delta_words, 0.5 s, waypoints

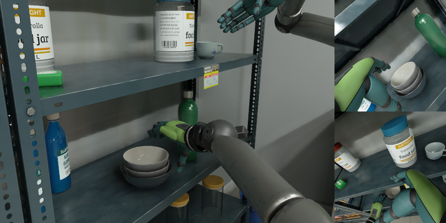R 188 -25 828, -62 54 -57, -57 19 80, 96, tips 15 -12 123, 21 106 124, 4 106 125, -13 107 122, -28 104 102. L 5 323 744, -37 82 43, 43 56 -71, 96, tips 15 12 123, 21 -102 126, 4 -106 125, -12 -105 121, -27 -105 102. Camera 474, 0 27 96, 100 0 0

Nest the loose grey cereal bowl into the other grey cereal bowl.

R right 0 tipaway 0 L right 24 up 13 near 33 tipaway 0t500501500i500495499m500499501r500498501l499501501
